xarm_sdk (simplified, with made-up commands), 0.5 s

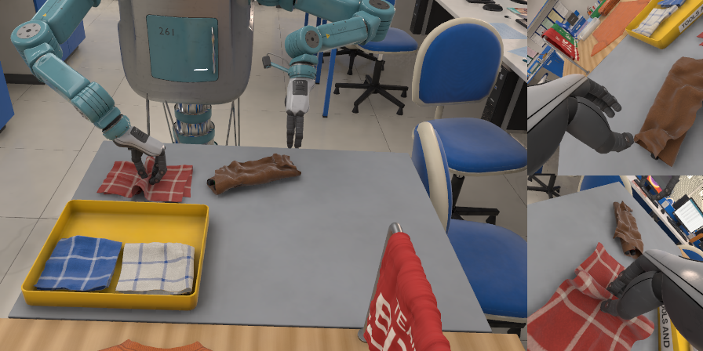R 538 -25 16, 0 1 -100, 6 100 1, 3, tips 15 32 125, 21 49 125, 4 51 126. L 485 306 114, 3 0 -100, -100 -1 -3, 40, tips 15 -19 124, 21 -74 126, 4 -74 126. Base. Camera 1495 225 685, -83 2 -56, -1 100 5
right.set_servo_cartesian([538.5, -24.8, 16.5, 179.3, 0.0, 176.6])
right.set_gripper_position(23)
right.move_thumb(14.7, 32.4, 125.2)
right.move_index(21.5, 49.4, 125.4)
right.move_middle(4.3, 50.6, 125.6)
left.set_servo_cartesian([484.9, 306.3, 113.6, -178.5, -0.1, -89.6])
left.set_gripper_position(353)
left.move_thumb(15.1, -19.2, 124.0)
left.move_index(21.0, -74.2, 125.6)
left.move_middle(4.1, -74.0, 125.5)
base.move(0.0, 0.0, 0.0)

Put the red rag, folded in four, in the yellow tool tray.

right.set_servo_cartesian([538.1, -22.3, 13.9, 179.3, -0.1, 176.6])
right.set_gripper_position(0)
right.move_thumb(16.7, 54.8, 118.6)
right.move_index(19.5, 36.2, 120.3)
right.move_middle(4.2, 43.9, 123.4)
left.set_servo_cartesian([485.4, 306.3, 113.3, -178.5, -0.1, -89.6])
left.set_gripper_position(351)
left.move_thumb(15.2, -18.5, 123.8)
left.move_index(20.7, -74.6, 125.1)
left.move_middle(4.2, -74.1, 125.5)
base.move(0.1, 0.1, 0.0)
